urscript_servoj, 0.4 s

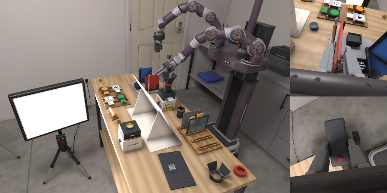R joints 27 38 14 77 -33 50 -81, 462 -501 258, -11 -41 -91, -97 25 1, 41. L joints -41 62 23 60 67 -38 142, 620 -127 149, 85 1 -52, 0 -100 0, 24. Torso joints 812. Base. Camera 1257 1128 810, -33 -78 -53, -93 37 4
servoj([0.4775, 0.6692, 0.2506, 1.3418, -0.5715, 0.8657, -1.4218]) # right
rq_move(143) # right
servoj([-0.7095, 1.0790, 0.4090, 1.0478, 1.1719, -0.6555, 2.4795]) # left
rq_move(190) # left
set_torso([0.812])
set_base([0.000, 0.000, 0.0000])

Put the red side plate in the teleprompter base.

servoj([0.4767, 0.6661, 0.2510, 1.3441, -0.5737, 0.8664, -1.4196]) # right
rq_move(170) # right
servoj([-0.7457, 0.9609, 0.4754, 1.1495, 1.1544, -0.6937, 2.5402]) # left
set_base([0.000, 0.000, -0.0001])
